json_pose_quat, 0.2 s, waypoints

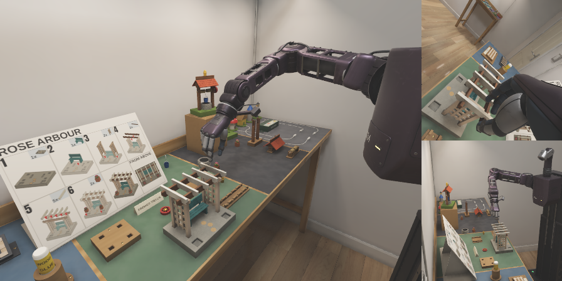R 480 -60 194, 8 3 -100, 39 92 6, 25, tips 13 18 106, 20 64 108, 5 46 99, -9 34 55, -18 33 50. Base. Camera 285 479 471, 33 -86 -38, -94 -35 -3
{"arm": {"position": [0.480, -0.060, 0.194], "rotation": [0.034, 0.200, 0.979, 0.022], "gripper": 0.025, "thumb": [0.013, 0.018, 0.106], "index": [0.020, 0.064, 0.108], "middle": [0.005, 0.046, 0.099], "ring": [-0.009, 0.034, 0.055], "little": [-0.018, 0.033, 0.050]}, "base": [0.000, 0.000, 0.000]}

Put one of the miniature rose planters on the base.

{"arm": {"gripper": 0.057, "thumb": [0.013, -0.010, 0.103], "index": [0.015, 0.089, 0.104], "middle": [0.005, 0.037, 0.066]}}
